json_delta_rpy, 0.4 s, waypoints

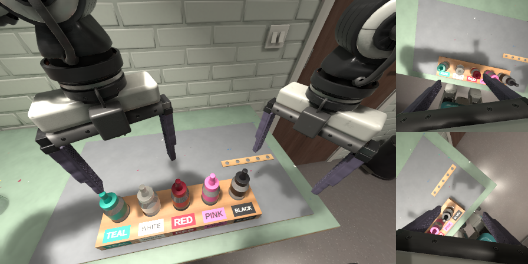R 309 -240 203, 0 0 -100, -87 -50 0, 128. L 334 71 238, 0 0 -100, 34 -94 0, 128. Base. Camera 151 -15 489, 71 -13 -69, -18 -98 0

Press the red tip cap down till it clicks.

{"done": true}
